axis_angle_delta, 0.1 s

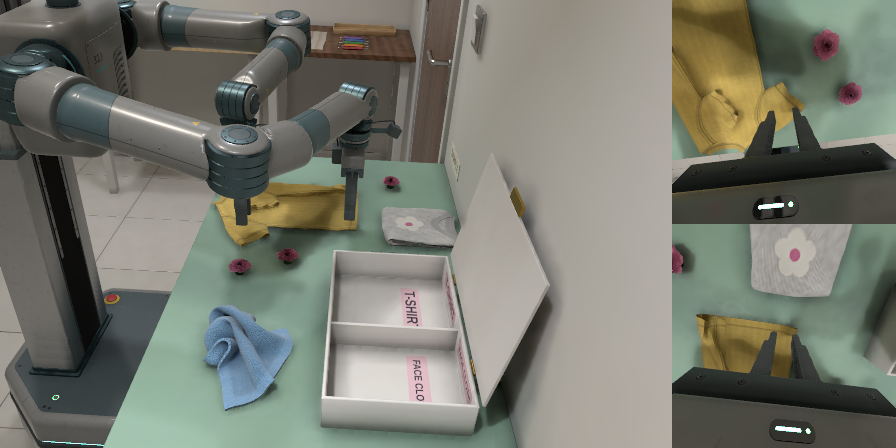R 666 -95 45, 0 1 -100, 0 -100 -1, 27. L 436 -156 56, 0 1 -100, 0 -100 -1, 32. Base. Camera 659 -1222 723, -2 84 -54, 100 4 4

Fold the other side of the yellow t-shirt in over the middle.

right position: 0.0 -0.8 -0.3; rotation: -0.82 0.57 0.01 0.3
left position: 0.1 -0.9 0.0; rotation: -0.78 -0.62 -0.09 0.2
base: 0.0 0.0 0.0
